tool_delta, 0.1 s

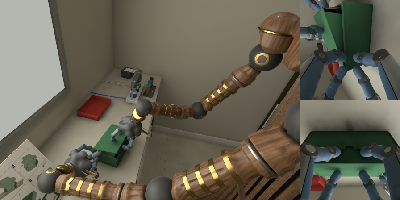R -73 738 675, -36 93 11, -84 -26 -48, 67, tips 0 -42 179, 43 1 180, 0 44 179, -43 0 179. L -211 771 578, 30 49 82, 54 62 -57, 28, tips 0 24 179, 24 0 179, 0 -24 179, -23 0 179. Base. Camera 846, 6 56 83, 99 -12 0

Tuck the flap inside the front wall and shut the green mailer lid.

R500498501513513499498t500500500i496502498m500498499r500500501 L496505504498499500485t500500500i489508495m496505498r500500500 B500500500
